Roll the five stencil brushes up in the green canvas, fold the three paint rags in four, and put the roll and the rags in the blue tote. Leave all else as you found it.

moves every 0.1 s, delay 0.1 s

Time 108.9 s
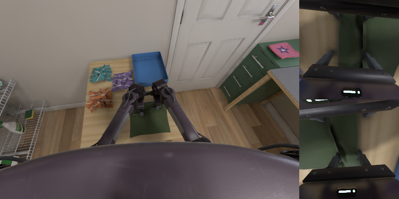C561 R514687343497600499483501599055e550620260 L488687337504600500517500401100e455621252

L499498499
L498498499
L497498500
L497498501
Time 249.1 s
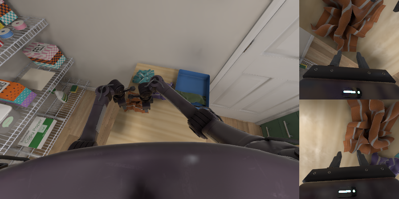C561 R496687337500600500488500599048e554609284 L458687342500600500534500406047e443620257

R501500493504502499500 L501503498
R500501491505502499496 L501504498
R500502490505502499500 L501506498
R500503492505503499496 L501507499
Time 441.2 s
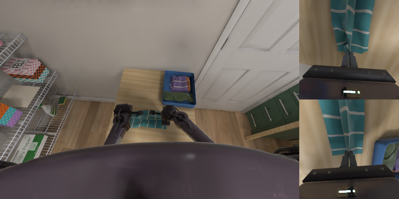C561 R528698320502598521508479597003e582620241 L469697323502598521491521403002e453623225

R499511490 L499513489
R499510493 L499511492
R500508496 L499509495
R500506499 L500507498
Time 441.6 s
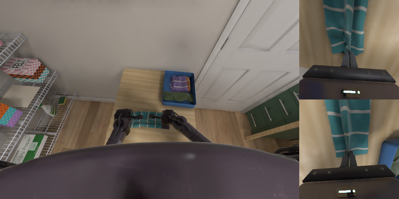C561 R528703317502598521508479597003e583620241 L469703319502598521491521403002e453623223

R500504499 L500505500
R499503499 L500503500
hold
hold
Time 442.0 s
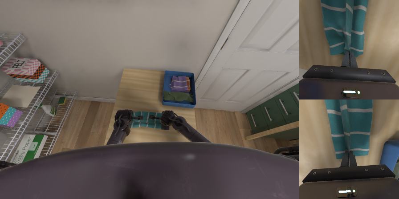C561 R528704317502598521508479597003e583620242 L469704320502598521491521403002e454623224

hold
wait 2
R500500500 L499500499
hold
hold
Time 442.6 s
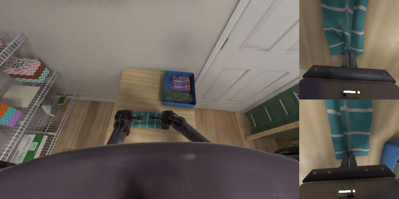C561 R528704317502598521508479597003e582620242 L469704319502598521491521403002e454623224

L499500499
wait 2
R500500499498500500500
R500500499497500500500 L499500499
R499501499496500501500 L498500498
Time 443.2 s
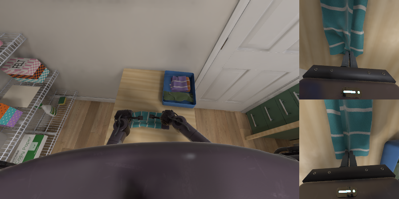C561 R528705318502598518508482598003e581620242 L469704319502598521491521403002e453623224

R500502499494501501500
R500503498492500500500 L498499498
R500503498492500500500 L498499497
R500502499493500500500 L498499497
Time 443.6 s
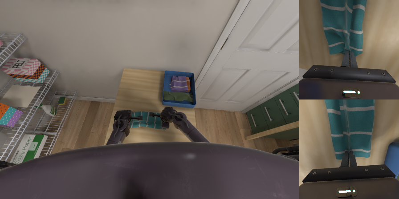C561 R528706317501600508509492599003e574622242 L468704319502598521491521403002e453622223

R500502499493500501500 L498499498
R499501499495500501500
R499501498497500500500 L499500498
hold
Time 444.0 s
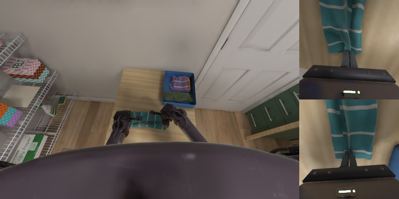C561 R528707317500600500509500600003e569623243 L468704318502598521491521403002e453622222

L500499499
hold
hold
R500500496500500500537 L500500498500500500540
R500500493 L499500496500500500540
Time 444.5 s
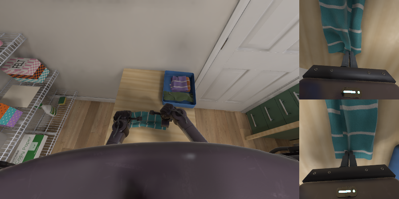C561 R528707316500600500509500600003e569623243 L468704318502598521491521403002e453622222

R499500490 L499499493500500500540
R499500489 L499499492500500500540
R499500491 L500499494500500500540
R500500495 L500500497
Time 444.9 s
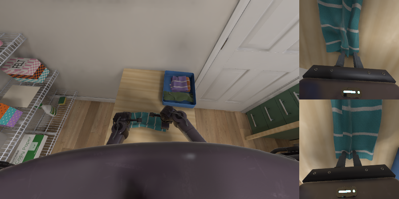C561 R527707313500600500509500600040e570623240 L467704316502598521491521403046e453622220

L500500498
hold
hold
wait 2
L500496499499500500490
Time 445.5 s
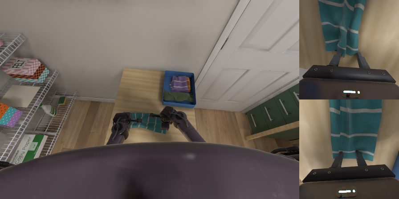C561 R527707313500600500509500600040e570623240 L467704315502598521491521403050e453622219

L500491499498500500500
L499488499496500500500
L499488500495500500500
L500491502494500501500
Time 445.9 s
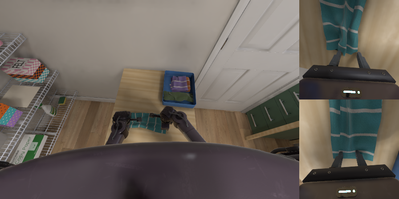C561 R527707313500600500509500600040e570623240 L467700315502599515491515402040e452622221

L501493504494500501500
L502496508493500501500
L502497511492500501500
L502497511493500500500
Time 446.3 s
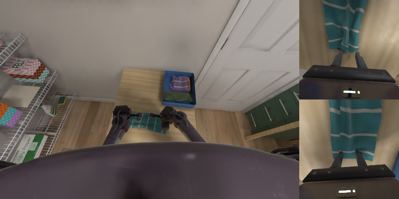C561 R527707313500600500509500600040e570623240 L468698319500600504491504400040e451623230

L502498509495500500500
hold
hold
hold
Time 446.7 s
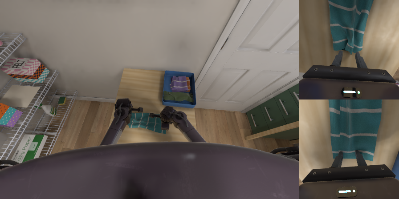C561 R527707312500600500509500600040e570623240 L468697321500600500491500400040e451624234

hold
L501501500
L501503500
L502505499
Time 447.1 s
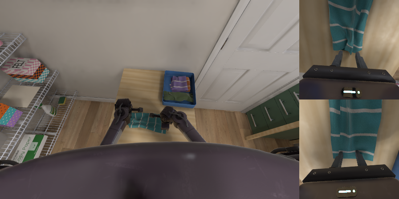C561 R527707312500600500509500600040e570623240 L469698321500600500491500400040e452624235

L502507499
L502508499
L502507499
L502505499
